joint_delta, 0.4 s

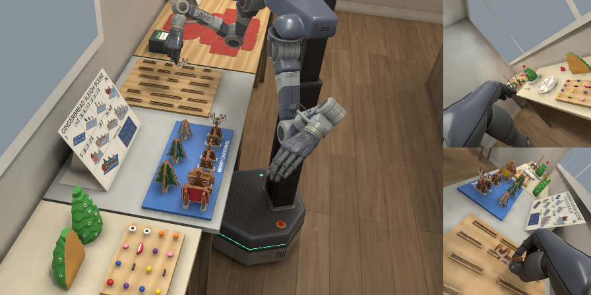R joints 77 33 -61 102 68 -100 -59, 395 -265 978, 0 1 -100, 41 91 1, 0, tips 16 38 124, 17 56 125, 6 44 69, -10 41 61, -22 41 55. L joints 91 44 2 92 50 -89 -37, 233 697 1169, 39 27 -88, -73 -49 -48, 96, tips 15 12 123, 21 -106 124, 4 -106 125, -13 -107 122, -28 -104 102. Torso joints 674. Base. Camera 676 1622 2128, -20 -73 -66, -97 22 6

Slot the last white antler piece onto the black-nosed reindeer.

R440418428602403548631500t500505499i501496499m500500500r500500500l500500500 B500500500
